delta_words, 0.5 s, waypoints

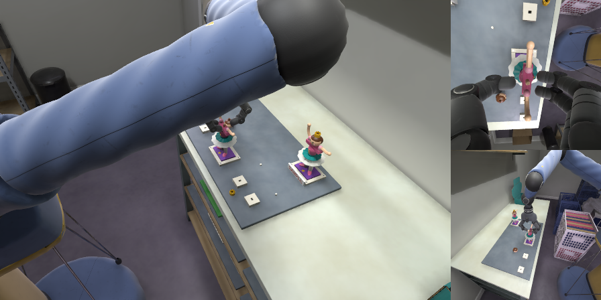R 5 626 765, -8 100 -3, -91 -8 -41, 35, tips 0 -29 159, 15 28 160, -15 28 160. Camera 764, 1 69 72, 100 -1 0

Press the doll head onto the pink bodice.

R right 5 up 69 away 50 tipaway 0 open 6t500497500i500503500m500503500
